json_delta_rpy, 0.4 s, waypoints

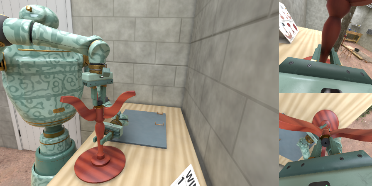R 497 50 302, 0 0 -100, 1 -100 0, 27. L 499 42 125, 37 -93 0, -93 -37 1, 27. Base. Camera 993 -247 505, -65 71 -27, 73 69 4

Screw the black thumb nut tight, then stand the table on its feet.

{"right": {"position": {"x": -1.4, "y": 0.7, "z": -0.5}, "rotation": {"roll": 0.0, "pitch": 0.0, "yaw": -47.5}, "grip": 0.19}, "left": {"position": {"x": 0.5, "y": 0.1, "z": -0.5}, "grip": 0.00}, "base": {"forward": -0.1, "left": 0.1, "turn_left": 0.0}}
